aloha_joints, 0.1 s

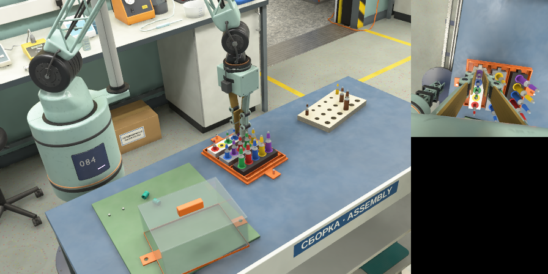R joints -50 35 125 0 19 -45, 420 471 61, 0 0 -100, 99 10 0, 19. Torso joints 146. Base. Camera 1498 -285 930, -72 41 -56, 54 83 -9
[-0.880, 0.617, 2.185, -0.006, 0.340, -0.786, 0.11, 0.146, 0.000, 0.000, 0.000]

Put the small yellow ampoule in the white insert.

[-0.882, 0.589, 2.176, -0.005, 0.377, -0.785, 0.11, 0.146, 0.000, 0.000, 0.000]
